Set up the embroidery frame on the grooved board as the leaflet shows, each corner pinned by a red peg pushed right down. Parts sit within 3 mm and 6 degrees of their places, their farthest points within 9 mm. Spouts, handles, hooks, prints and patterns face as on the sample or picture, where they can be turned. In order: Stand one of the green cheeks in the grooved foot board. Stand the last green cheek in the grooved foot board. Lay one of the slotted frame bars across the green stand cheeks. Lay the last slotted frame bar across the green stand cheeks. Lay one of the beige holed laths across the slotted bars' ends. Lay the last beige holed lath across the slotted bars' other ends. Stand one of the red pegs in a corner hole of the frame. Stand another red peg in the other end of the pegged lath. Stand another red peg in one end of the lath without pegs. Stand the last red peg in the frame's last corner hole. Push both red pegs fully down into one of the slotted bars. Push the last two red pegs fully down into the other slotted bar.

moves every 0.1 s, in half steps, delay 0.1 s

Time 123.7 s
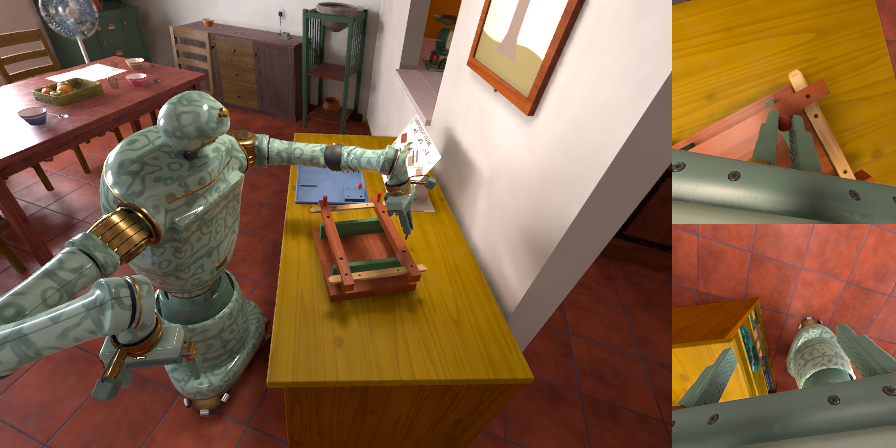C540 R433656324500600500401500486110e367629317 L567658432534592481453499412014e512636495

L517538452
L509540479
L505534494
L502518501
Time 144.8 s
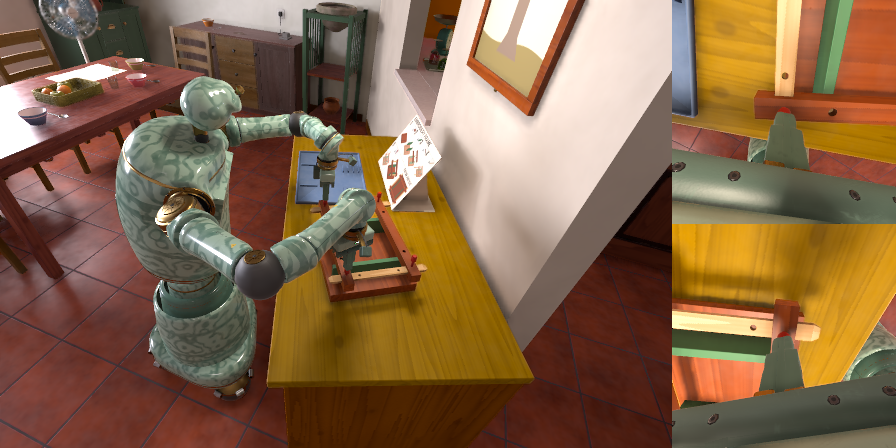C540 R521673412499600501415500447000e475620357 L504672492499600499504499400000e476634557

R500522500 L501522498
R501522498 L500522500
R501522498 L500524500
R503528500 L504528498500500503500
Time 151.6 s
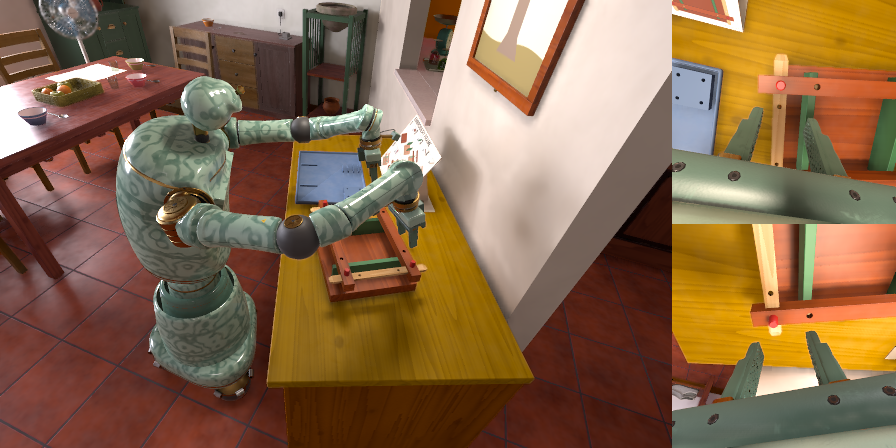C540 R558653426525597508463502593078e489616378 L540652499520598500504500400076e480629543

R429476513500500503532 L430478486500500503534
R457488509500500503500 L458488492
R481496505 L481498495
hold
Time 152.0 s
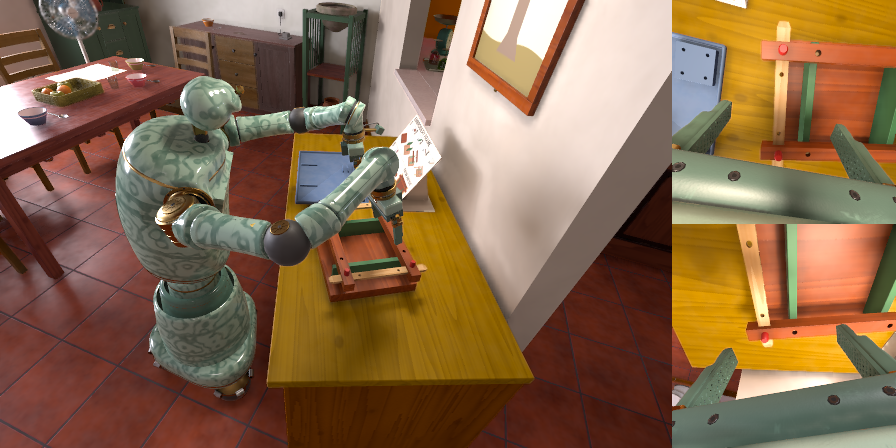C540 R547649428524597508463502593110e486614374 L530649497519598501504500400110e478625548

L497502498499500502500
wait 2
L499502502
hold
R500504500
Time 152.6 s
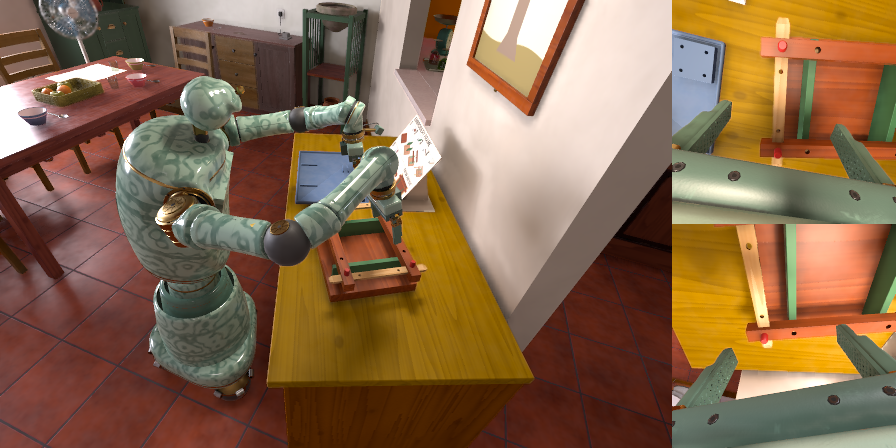C540 R547649428524597508463501593110e486614374 L530649497519598500504499400110e478625548

hold
hold
hold
hold
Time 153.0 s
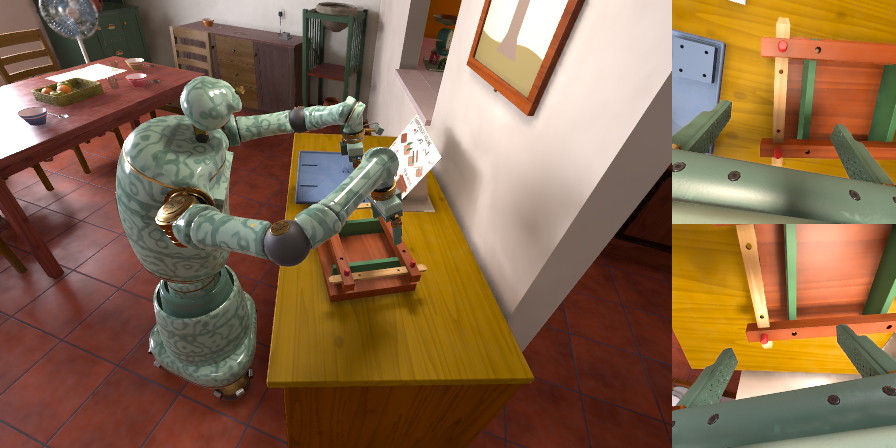C540 R547650428524597508463501593110e486614374 L530649497519598500504499400110e478625548

hold
hold
hold
hold
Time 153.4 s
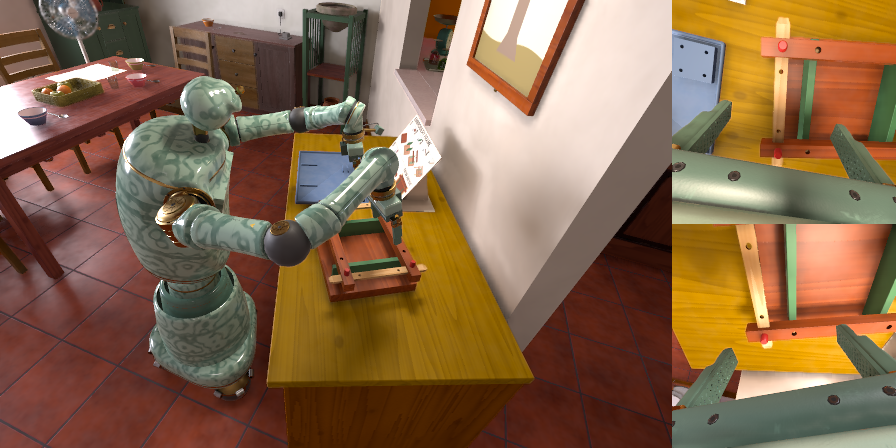C540 R547650428524597508463501593110e486614374 L530649497519598500504499400110e478625548

hold
hold
hold
hold
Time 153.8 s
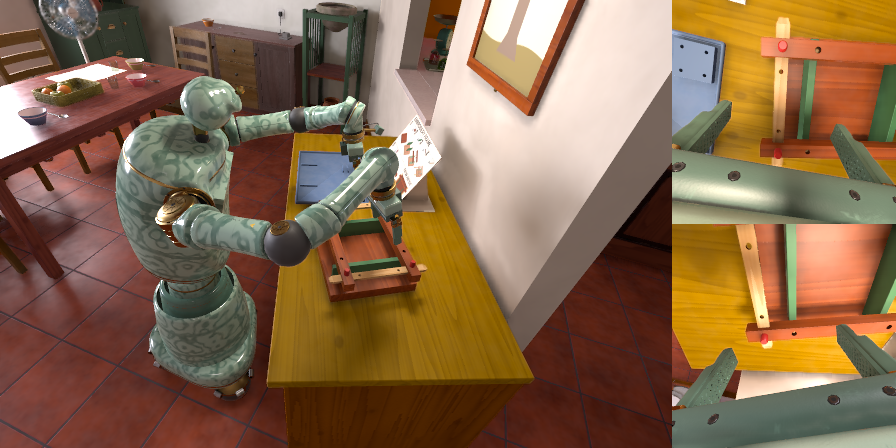C540 R547650428524597508463501593110e486614374 L530649497519598500504499400110e478625548

done
